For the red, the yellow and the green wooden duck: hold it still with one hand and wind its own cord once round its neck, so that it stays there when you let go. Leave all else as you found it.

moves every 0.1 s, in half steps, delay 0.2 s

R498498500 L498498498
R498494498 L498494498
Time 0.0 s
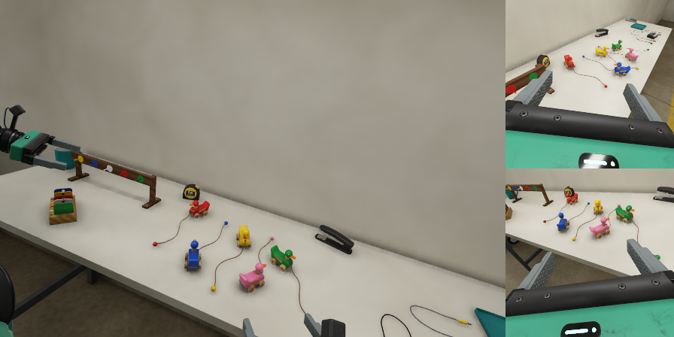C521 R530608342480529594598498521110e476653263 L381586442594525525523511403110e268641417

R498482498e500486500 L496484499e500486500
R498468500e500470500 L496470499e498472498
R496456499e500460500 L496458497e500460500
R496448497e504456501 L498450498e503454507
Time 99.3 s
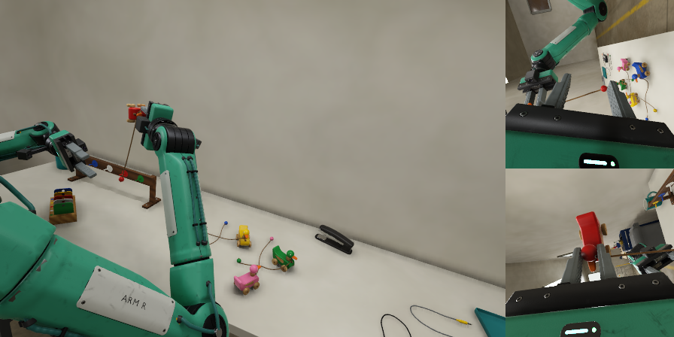C521 R436545438441500580488599490023e495610333 L401584426584513448507593536056e273606422

R600532563458504486500
R606534564458504484500
R608534564462502482500
R608534566469502477500
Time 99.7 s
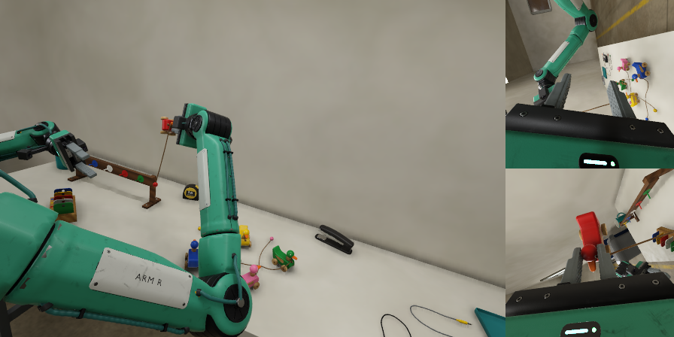C521 R458552452444531577497592461023e503595340 L401584426584513448507593536056e273606422

R608534566475502474500
R606534566480502473500
R607534568484502471500
R605540568484502473500
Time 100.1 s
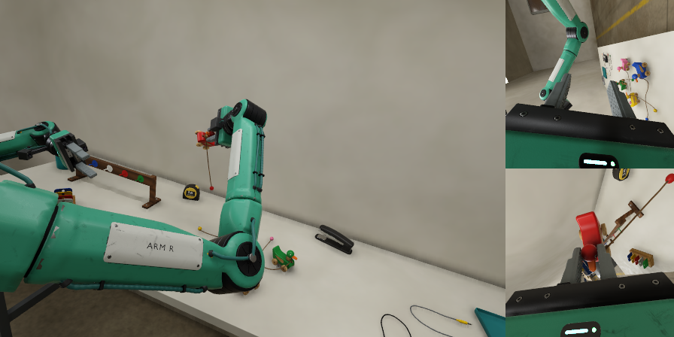C521 R482560466451555568512581443023e504581351 L401584426584513448507593536056e273606422

R602548565485502476500
R593560558489504478500
R582572550493506481500
R565580542498508486500
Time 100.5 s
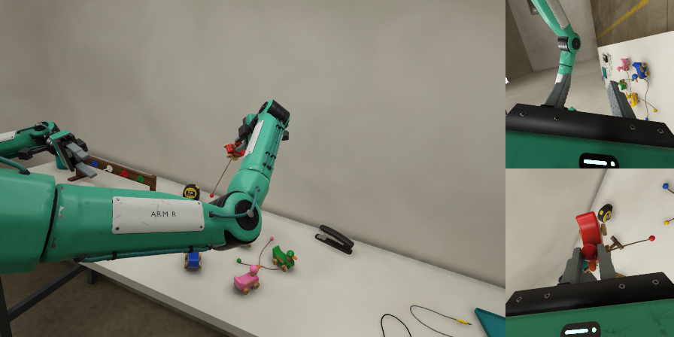C521 R505570481462569561524571434023e500569364 L401584426584513448507593536056e273606422

R548590531501510490500
R533600523505510493500
R523604520505510495500
R492592513505508495500
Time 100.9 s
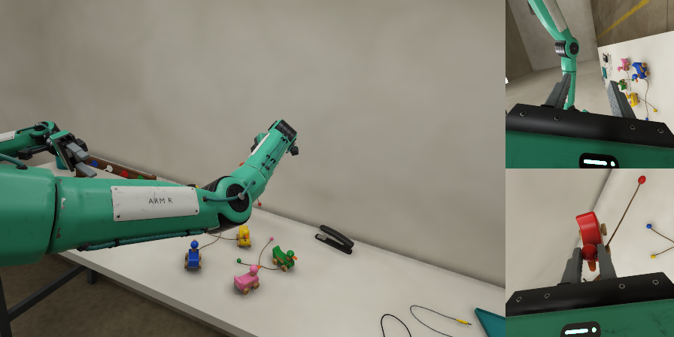C521 R517590488471572563525569433023e495570370 L401584426584513448507593536056e273606422

R443568504503504496500
R410552497
R398544495e493554477
R400548495500498498500
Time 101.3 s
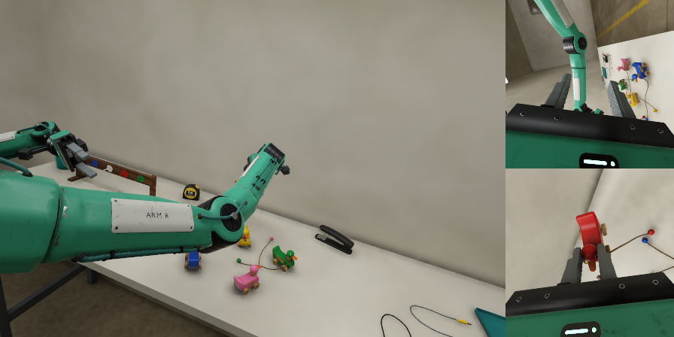C521 R508606490475572565524570433023e493582366 L401584426584513447507593536056e273606422

R407556499499496492500
R415564500494492475500
R428562497485486451500
R440554497481484435500
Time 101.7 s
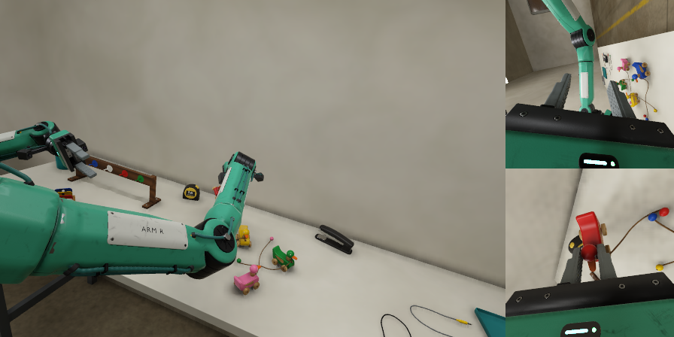C521 R488619490480575563532566432023e491591363 L401584426584513447507593536056e273606422

R446550498480488430500
R448546498481492437500
R456538498485496451500
R464530497490498470500
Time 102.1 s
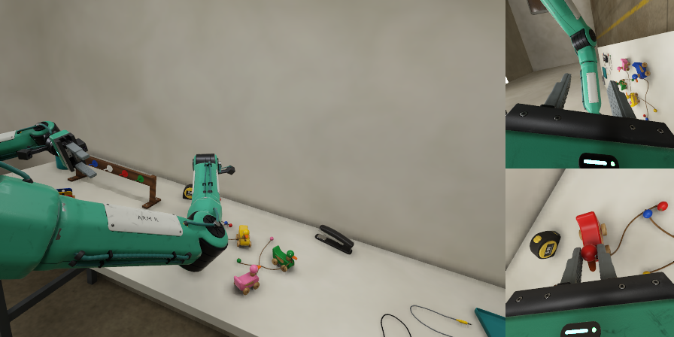C521 R476631490514585550563531429023e485590370 L401584426584513447507593536056e273606422

R470524496496500487500
R476518497
R484512498
R490506499
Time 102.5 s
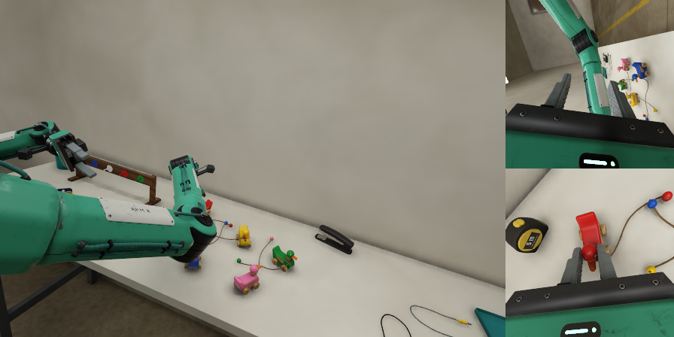C521 R470637490526585546567519428023e480591374 L401584426584513447507593536056e273606422

hold
hold
hold
hold
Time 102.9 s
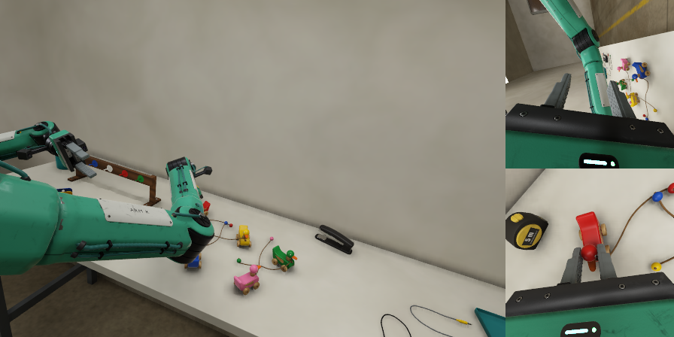C521 R468638490526585547567519428023e479591374 L401584426584513448507593536056e273606422

hold
R500498498500500500522
hold
hold
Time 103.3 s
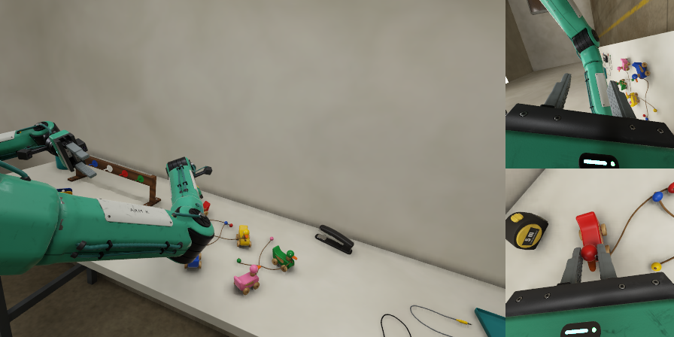C521 R468638490526585547567519428027e479591374 L401584426584513448507593536056e273606422

hold
R499496496
R494480489
R489462478
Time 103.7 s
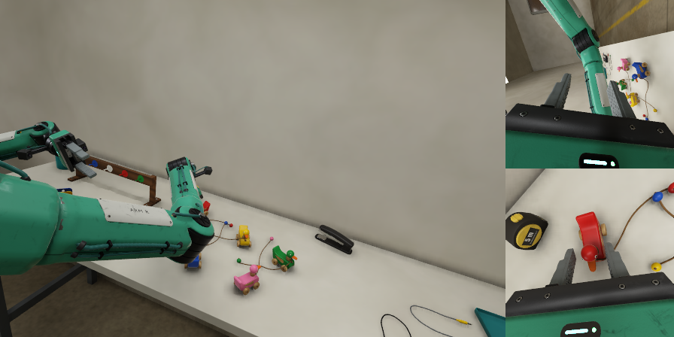C521 R468638490526585547567519428045e479591374 L401584426584513447507593536056e273606422

R484438469
R481422463500500500540
R480408461500500500540
R482404459500500500540
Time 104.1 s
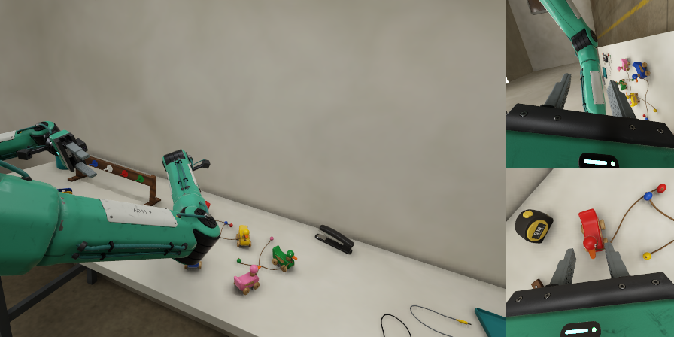C521 R465626484526585547567519428058e484589372 L401584426584513447508593536056e273606422

R481406465500500500531
R484418469
R487434478
R492454483
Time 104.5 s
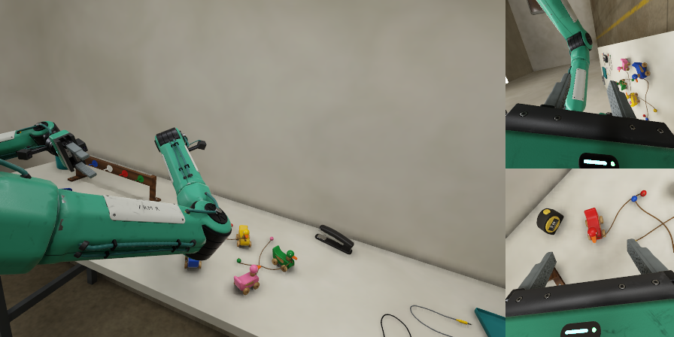C521 R461606477526584547567520428110e489583371 L401584426584513447507593536056e273606422

R497474492
R499490496
hold
hold
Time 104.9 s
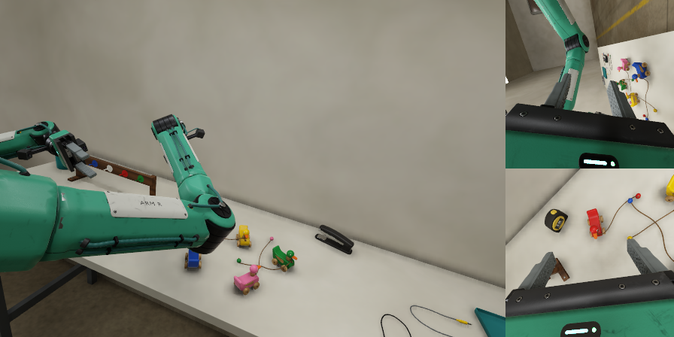C521 R460600475526584547567519428110e489581371 L401584426584513447507593536056e273606422

R500498498
hold
hold
hold
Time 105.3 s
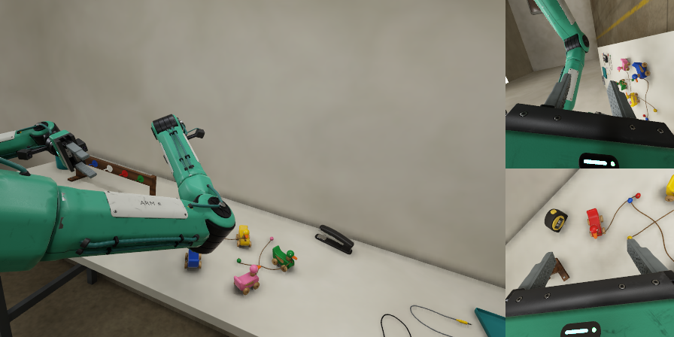C521 R460600475526584547567519428110e489581371 L401584426584513447507593536056e273606422

hold
hold
hold
hold
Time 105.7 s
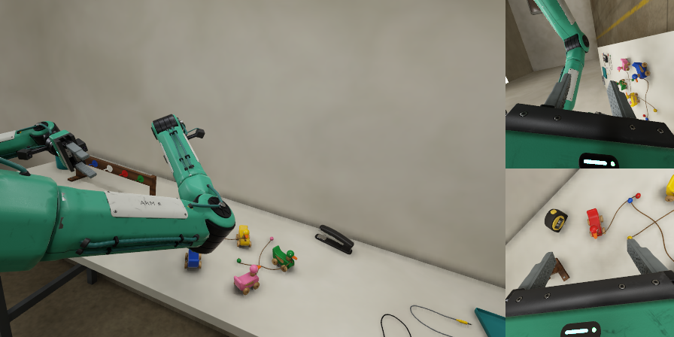C521 R460600475526584547567519428110e489581371 L401584426584513447507593536056e273606422

done
